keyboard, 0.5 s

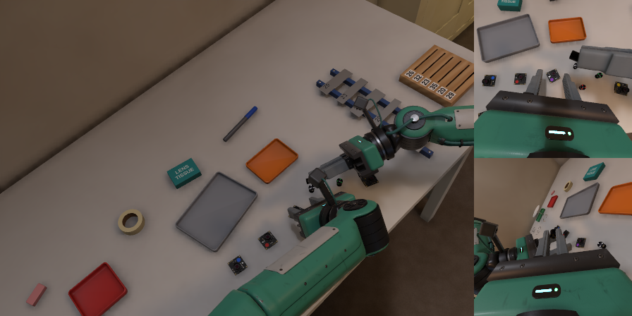R 61 743 444, -92 22 -32, -8 69 72, 13. L 33 804 407, -41 72 57, 88 13 46, 43. Camera 870, -11 82 56, 99 13 0

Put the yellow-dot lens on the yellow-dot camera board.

R> d25 r9 w21 k20 e34 j4 x3 L> d33 r3 w16 k7 e38 l7
